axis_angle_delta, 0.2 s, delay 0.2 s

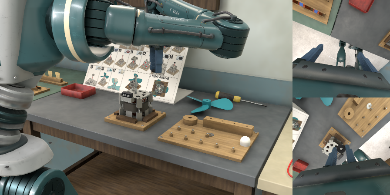R 370 -262 190, -1 -1 -100, -73 -68 1, 27. L 320 200 245, 0 0 -100, 0 -100 0, 110. Base. Camera -601 -594 435, 89 33 -32, 35 -93 1

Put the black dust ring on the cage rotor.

right position: 1.3 6.5 0.8; rotation: 0.59 -0.80 -0.11 0.5; gripper: 2.3
left position: 0.0 0.0 0.0
